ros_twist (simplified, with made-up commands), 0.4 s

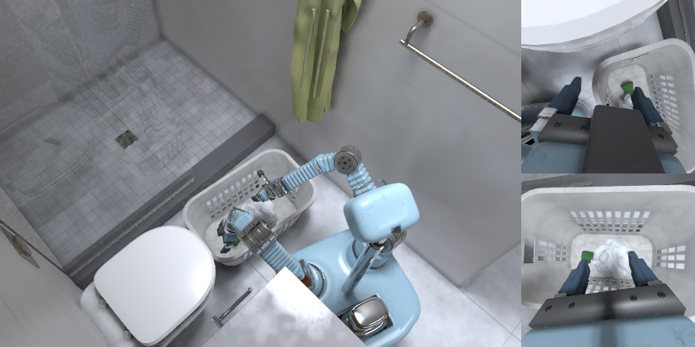R 541 134 408, 45 21 -87, 42 -91 0, 70. L 381 386 455, 9 33 -94, 97 -26 0, 94. Camera -328 546 2301, 44 -21 -87, -42 -91 0

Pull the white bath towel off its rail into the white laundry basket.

finished: true
